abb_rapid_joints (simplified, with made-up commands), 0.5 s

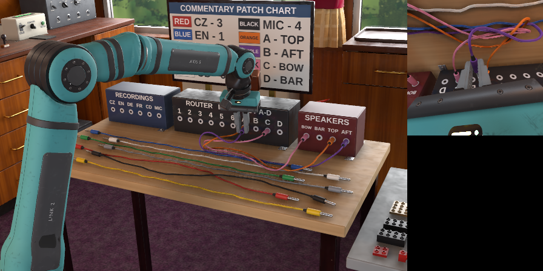R joints 0 13 92 7 64 -29, 825 26 78, 20 11 -97, -46 89 1, 13. Camera -293 -977 648, 64 68 -36, 71 -70 -5
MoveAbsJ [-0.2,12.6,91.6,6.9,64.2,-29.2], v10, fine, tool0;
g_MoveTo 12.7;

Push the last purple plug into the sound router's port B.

MoveAbsJ [-0.6,14.5,91.1,4.1,61.3,-17.8], v60, fine, tool0;
g_MoveTo 0.5;
